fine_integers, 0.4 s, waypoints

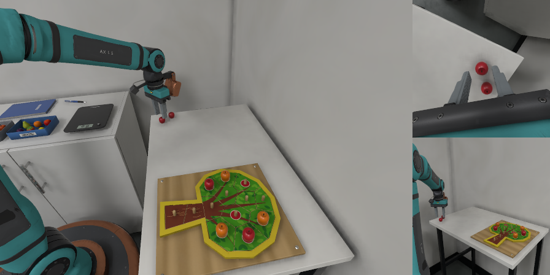R 606 188 46, 0 0 -100, -15 99 0, 40. Base. Camera 299 -536 483, 48 64 -60, 78 -62 -4
60555,18809,4648,2402,-31286,-18,4036,0,0,0

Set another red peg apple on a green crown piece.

60531,18812,1903,2400,-31276,-12,4036,9,10,-2
